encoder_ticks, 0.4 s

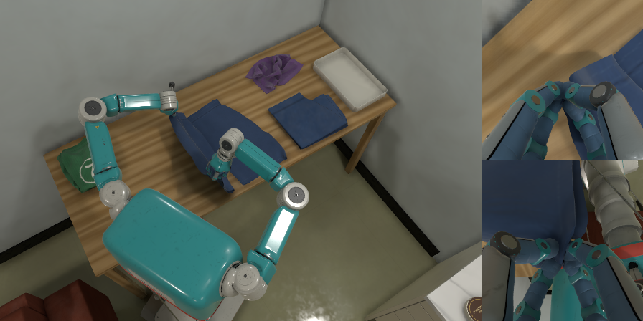R joints 95 20 -59 87 113 -95 -109, 339 58 996, -34 17 -92, -90 -34 27, 6, tips 0 -13 119, 5 0 122, 0 6 124, -9 0 122. L joints 102 77 -105 101 -104 73 27, 536 448 923, 30 39 -87, 92 -37 15, 0, tips 0 6 122, 3 0 125, 0 -6 125, -10 0 119. Torso joints 364. Base. Camera -158 -381 2351, 40 25 -88, 54 -84 0
3133,2277,1378,3040,3330,970,813,6,0,-13,119,5,0,122,0,6,124,-9,0,122,3206,2929,854,3198,860,2883,2360,0,0,6,122,3,0,125,0,-6,125,-10,0,119,364,0,0,2048

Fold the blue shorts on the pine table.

3147,2256,1366,3099,3335,1014,886,0,0,10,101,-34,0,77,0,-35,73,31,0,78,3203,2977,849,3258,840,2883,2376,0,0,-25,94,-40,0,71,0,38,71,25,0,85,361,0,0,2048
